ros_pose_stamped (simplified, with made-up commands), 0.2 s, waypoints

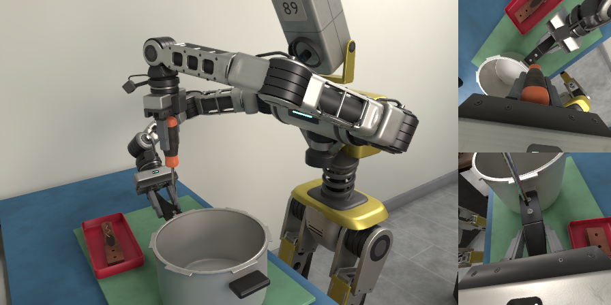R 461 -124 122, -3 74 -67, 100 3 0, 40. L 458 -74 327, 0 1 -100, -81 -59 0, 35. Base. Camera 766 728 611, -47 -81 -35, -86 52 -3
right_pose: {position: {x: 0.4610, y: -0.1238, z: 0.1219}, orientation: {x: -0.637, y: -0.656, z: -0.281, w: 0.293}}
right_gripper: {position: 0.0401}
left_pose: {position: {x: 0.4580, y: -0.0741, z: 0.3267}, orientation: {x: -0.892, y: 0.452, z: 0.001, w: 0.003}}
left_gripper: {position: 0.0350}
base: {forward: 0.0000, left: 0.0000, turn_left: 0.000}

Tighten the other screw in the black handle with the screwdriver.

right_pose: {position: {x: 0.4608, y: -0.1236, z: 0.1217}, orientation: {x: -0.635, y: -0.656, z: -0.281, w: 0.294}}
right_gripper: {position: 0.0301}
left_pose: {position: {x: 0.4582, y: -0.0793, z: 0.3272}, orientation: {x: -0.976, y: 0.219, z: -0.002, w: 0.001}}
left_gripper: {position: 0.0251}
